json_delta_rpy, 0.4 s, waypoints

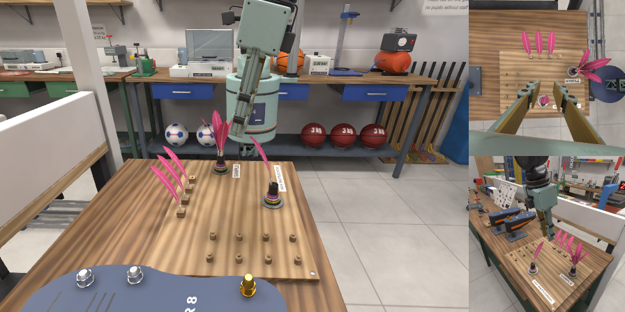R 840 -72 217, -4 -22 -97, -98 17 0, 37. Camera 1383 -77 411, -89 -1 -46, -2 100 0

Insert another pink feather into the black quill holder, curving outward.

{"arm": {"position": {"x": -26.8, "y": -152.4, "z": -62.0}, "rotation": {"roll": -0.1, "pitch": 0.1, "yaw": 9.0}}}
